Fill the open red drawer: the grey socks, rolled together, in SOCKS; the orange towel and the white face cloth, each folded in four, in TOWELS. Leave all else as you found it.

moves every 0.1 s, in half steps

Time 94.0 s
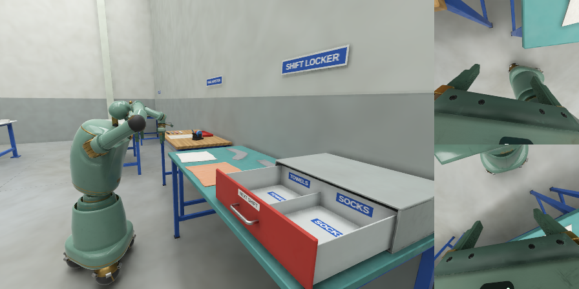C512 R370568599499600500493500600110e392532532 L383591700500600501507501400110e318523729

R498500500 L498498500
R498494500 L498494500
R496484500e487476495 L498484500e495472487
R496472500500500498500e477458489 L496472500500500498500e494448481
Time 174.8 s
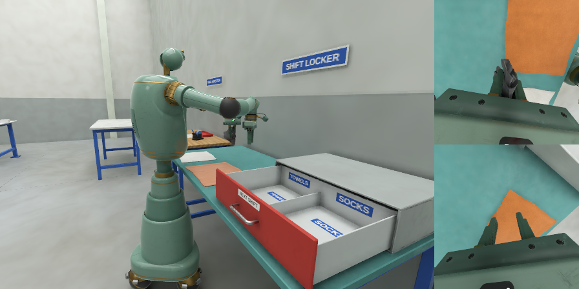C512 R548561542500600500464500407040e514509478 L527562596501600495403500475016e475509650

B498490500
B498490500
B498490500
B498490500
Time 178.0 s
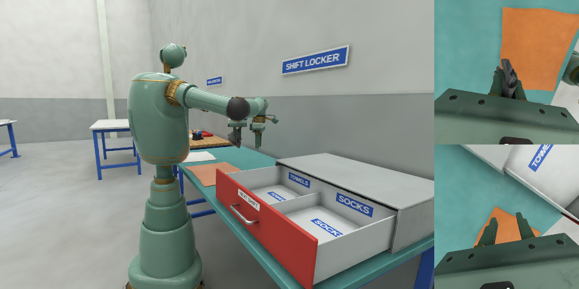C512 R555561517500600500464500407040e520509453 L533562572501600495403500475016e482509625

B499497500
B499498500
hold
B500499500
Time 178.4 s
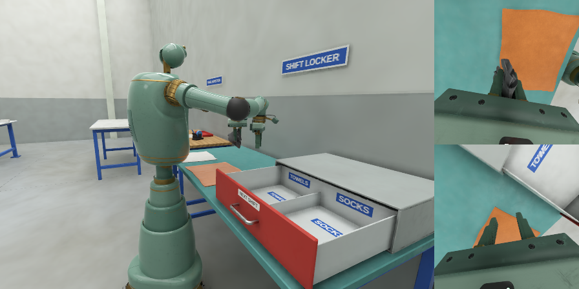C512 R555561517500600500464500407040e520509452 L533562571501600495403500475016e482509624

B500498500
B499497500
B499495500
B499494500
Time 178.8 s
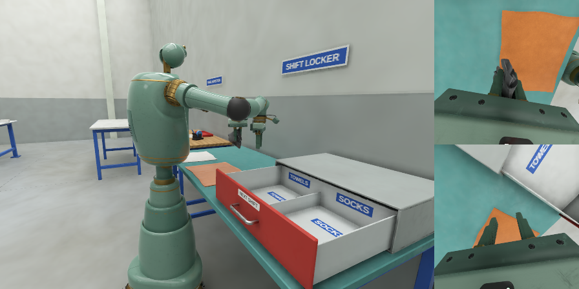C512 R555561515501600500464500407040e521509451 L534562569501600495403500475016e482509623

B499493500
B499492500
B498491500
B498491500
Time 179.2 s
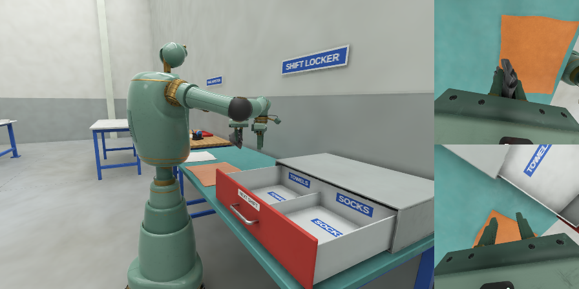C512 R556561512500600500464500407040e521509448 L535562566501600495403500475016e483509620

B498490500
B498490499
B498490500
B498490500
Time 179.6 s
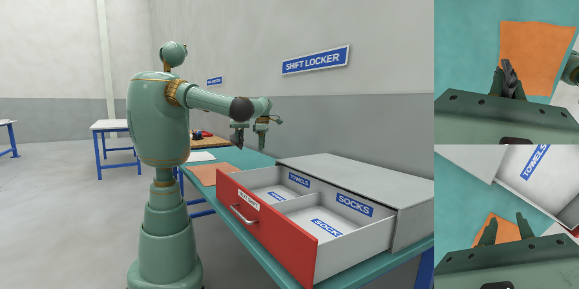C512 R557561507500600500464500407040e522509443 L536562561501600495403500475016e484509615

B498490500
B498491500
B498491500
B499492500
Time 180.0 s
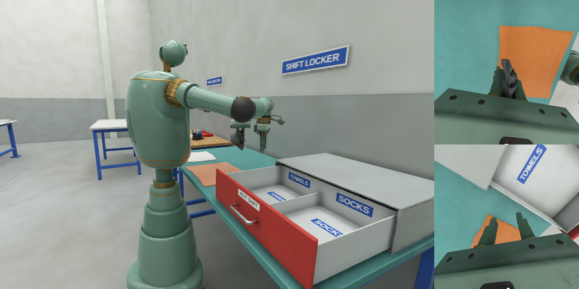C512 R558561503500600500464500407040e523509439 L537562557501600495403500475016e485509611

B499493500
B499494500
B499496500
B499497500
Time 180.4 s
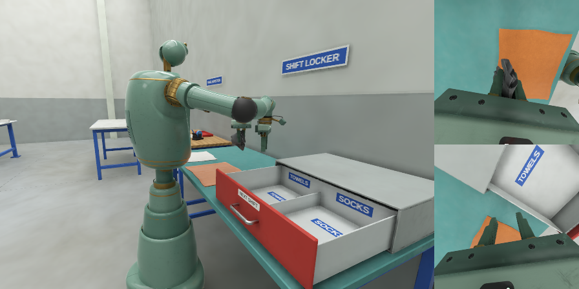C512 R558561501500600500464500407040e524509437 L537562555501600495403500475016e486509609

hold
hold
B500499500
B500497500
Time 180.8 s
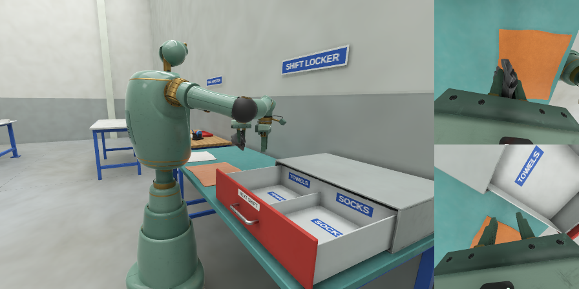C512 R559561501500600500464500407040e524509436 L537562555501600495403500475016e486509608

B499496500
B499495500
B499494500
B499492500
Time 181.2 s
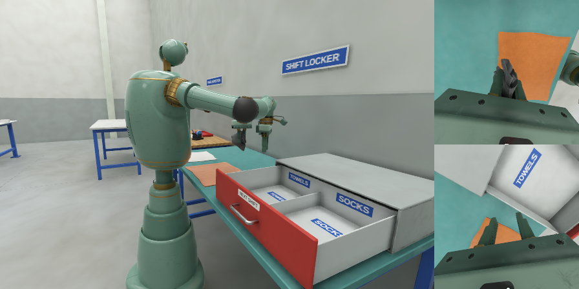C512 R559561498500600500464500407040e525509434 L538562552501600495403500475016e486509606

B498491500
B498491500
B498491500
B498490500
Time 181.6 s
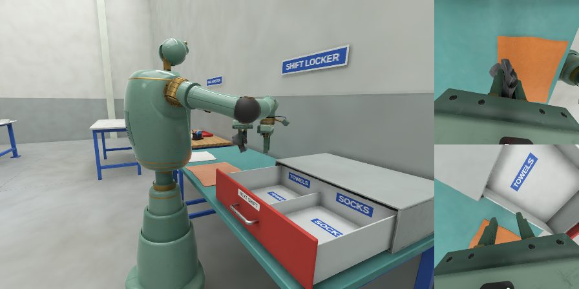C512 R560561494500600500464500407040e526509430 L539562548501600495403500475016e487509602

B498489500
B498489500
B498490500
B498491500
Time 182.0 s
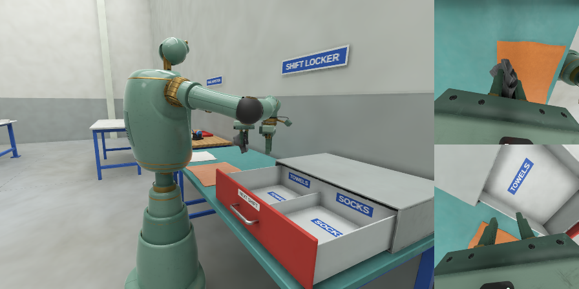C512 R561561489500600500464500407040e527509426 L540562544501600495403500475016e488509598

B498491500
B499492500
B499493500
B499494500
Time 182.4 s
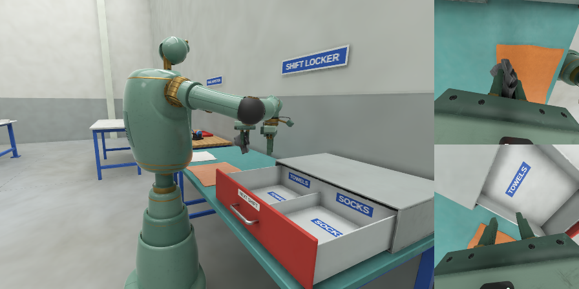C512 R562561486500600500464500407040e528509422 L541562541501600495403500475016e489509594

B499495500
B499496500
hold
B500499500
